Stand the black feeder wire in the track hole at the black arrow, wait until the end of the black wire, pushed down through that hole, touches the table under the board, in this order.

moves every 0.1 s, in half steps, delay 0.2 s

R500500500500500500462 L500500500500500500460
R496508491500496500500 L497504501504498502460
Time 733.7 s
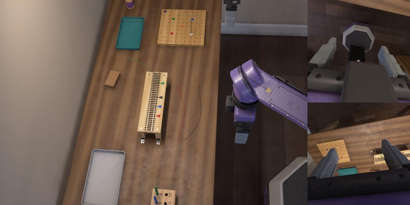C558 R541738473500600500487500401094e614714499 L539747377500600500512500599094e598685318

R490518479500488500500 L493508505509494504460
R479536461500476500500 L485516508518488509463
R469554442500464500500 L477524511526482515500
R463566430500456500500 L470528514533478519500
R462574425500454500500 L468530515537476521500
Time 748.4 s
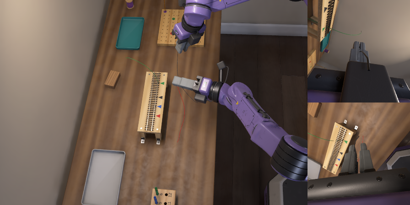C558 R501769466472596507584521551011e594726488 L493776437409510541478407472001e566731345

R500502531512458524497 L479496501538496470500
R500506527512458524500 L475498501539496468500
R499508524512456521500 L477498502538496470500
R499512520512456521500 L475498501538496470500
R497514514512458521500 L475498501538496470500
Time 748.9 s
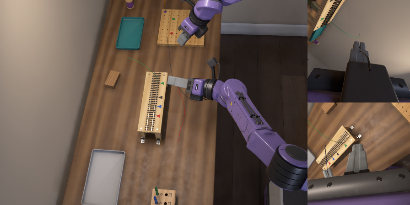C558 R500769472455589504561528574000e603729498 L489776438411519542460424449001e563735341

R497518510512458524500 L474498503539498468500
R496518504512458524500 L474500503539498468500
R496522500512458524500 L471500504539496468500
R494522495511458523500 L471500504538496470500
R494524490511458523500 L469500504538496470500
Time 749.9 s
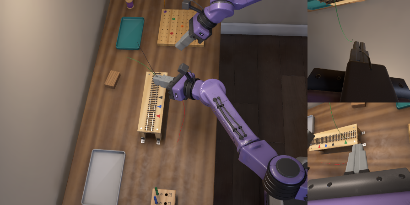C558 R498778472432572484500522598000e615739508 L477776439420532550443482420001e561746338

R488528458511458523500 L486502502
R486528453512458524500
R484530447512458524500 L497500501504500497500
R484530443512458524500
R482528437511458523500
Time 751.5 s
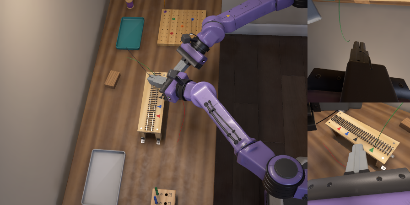C558 R491790449432553450438494578000e607752505 L473776440423533554443500418001e562750340

L526466484521514495500
L533458479525520495500
L537452476528522494500
L538448474530524493500
L539446475533522492500
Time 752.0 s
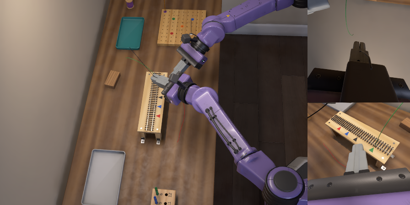C558 R491790449432553450438494578000e607752505 L477771437428529563437510423001e560750332

L537448476535520488500
L528462480543510472500
L515478488552498450500
L506490496565486423500
L502498501577480404500
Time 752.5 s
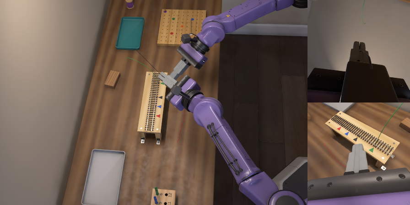C558 R491790449432553450438494578000e607752505 L484762433439519577431535436001e560752318

L502500501585476393500
L500500500588474387500
L499500497589474386500
L498500499589474386500
L498502499589474386500
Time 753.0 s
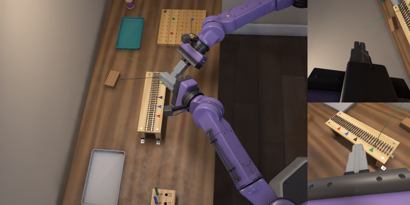C558 R491790449432553450438494578000e607752505 L485761433440518578485593467001e561765319

L498502499589474386500e518546527
L499500497589474386500e517538524
L499500497589474386500
L500498500586474391500
L500500500580476399500
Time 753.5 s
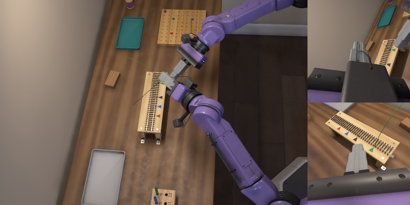C558 R491790449432553450438494578000e607752505 L485761432440518578559576528001e565777325

L500500500567480415500
L500500500551484434500
L501500498532490458500
hold
hold
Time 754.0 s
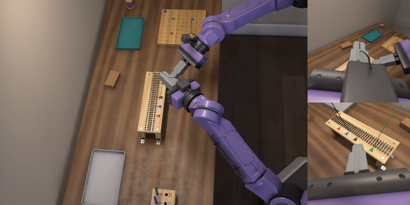C558 R491790449432553450438494578000e607752505 L485761433440517578580508560001e570786334

hold
L500500500
hold
L493504505
L482510518
L474514525
L473516527
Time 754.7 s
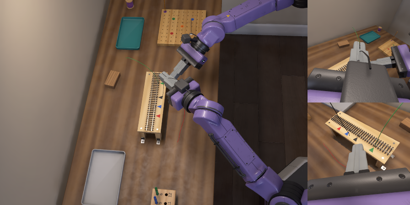C558 R491790449432553450438494578000e607752505 L484762433439517578579500561001e571787335

L479516519
L485514508
hold
hold
L498502499
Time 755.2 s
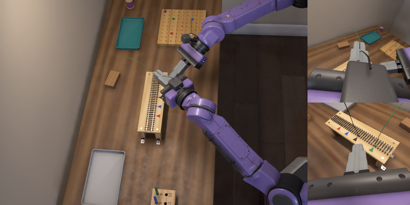C558 R491790449432553450438494578000e607752505 L480765437440517578579501561001e571784340

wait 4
L501502498
L499504497
L497506496
L494510495
L492512494
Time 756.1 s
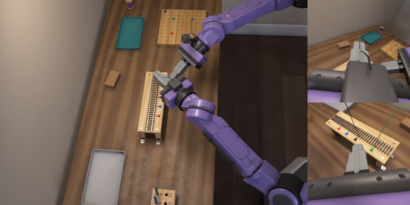C558 R491790449432553450438494578000e607752505 L479765437439517578579501561001e571784340

hold
hold
hold
hold
R505496507 L503504499
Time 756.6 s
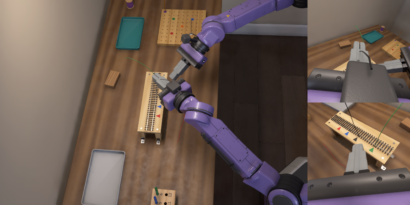C558 R491790449432553450438494578000e607752505 L478767436439517578579500561001e571784340

R510494516 L502508501
R517490529 L503514504497500496500
R523488538 L500514509494500495500
R527486545 L495514515489500490500
R529484546 L488514523482500487500e477446515
R528484547 L480516530476500481500e471418526
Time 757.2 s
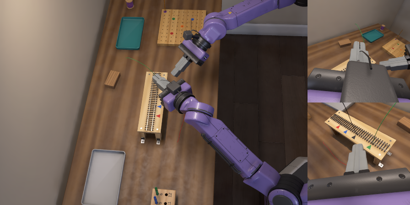C558 R493789452432553450438494578000e610751507 L478769436440518578579500561001e571784340

R528484547 L478518531472500479500e471402535
R528484547 L486524515482500487500e483440516
R529484548 L496532498496500498500e496494491
R529482548 L504542488507498504500
R529484546500500500540 L506548487511500505500
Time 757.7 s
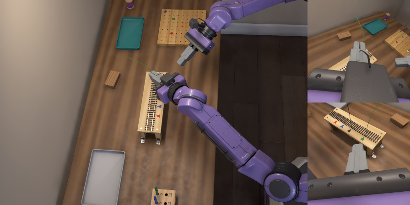C558 R499786462432553450438494578000e618751511 L475773442443536574579500561001e566771345

R529484546500500500540 L504544491
R527486545500500500540 L504538497504500504500
R524486541500500500533 L503528499503500504500
R520488532 L503522499
L501512498
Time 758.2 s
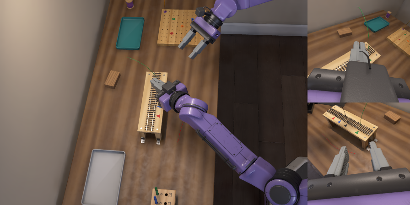C558 R505783472432553450438494578047e625750514 L476781440442531575579500561001e568777341

hold
hold
hold
hold
R500500500 L500502500500500500519
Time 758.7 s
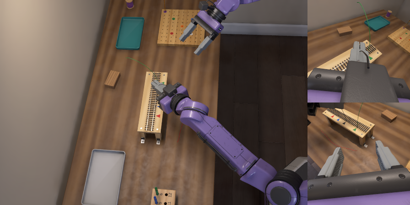C558 R507781476432553450438494578070e628750514 L476784440442530575579500561001e569779341

hold
hold
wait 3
L510500485
L523504467500500500540
L542508443496500496540
